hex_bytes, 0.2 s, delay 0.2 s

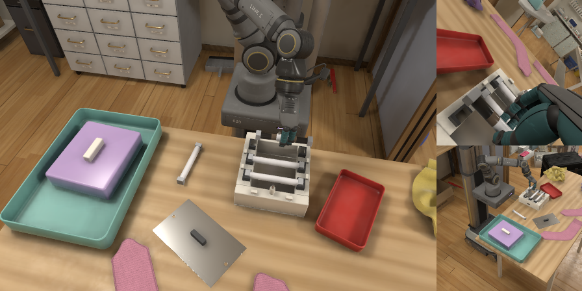R 160 572 526, 2 99 10, -16 10 -98, 12, tips 12 27 105, 18 52 105, 3 52 105. Base. Camera 689, -1 75 66, 100 1 0

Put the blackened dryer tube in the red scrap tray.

94791A7DA7C67D465DFFF800800800800800800800800800800800800
